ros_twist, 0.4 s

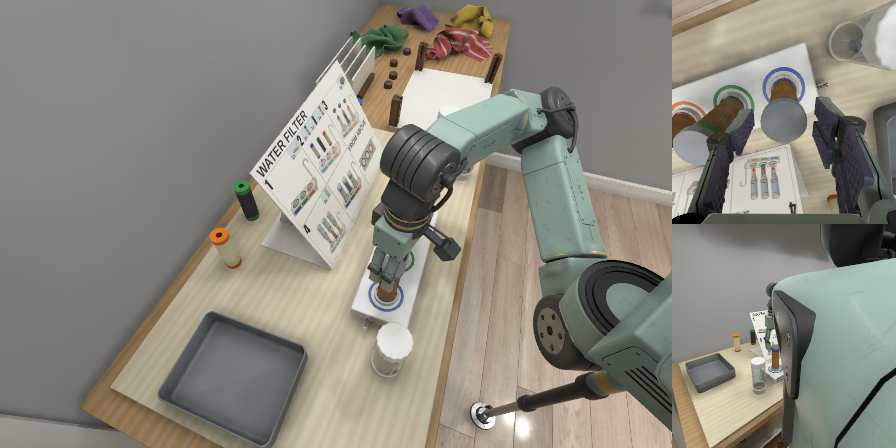R 482 168 176, 0 0 -100, -29 96 0, 60. Base. Camera 299 396 685, 50 -31 -81, -55 -84 -2

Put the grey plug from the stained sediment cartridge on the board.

twist: {linear: {x: 0.000, y: 0.000, z: 0.000}, angular: {x: 0.00, y: 0.00, z: 0.00}}
gripper: {position: 0.033}
cmd_vel: {linear: {x: 0.000, y: 0.000}, angular: {z: 0.000}}
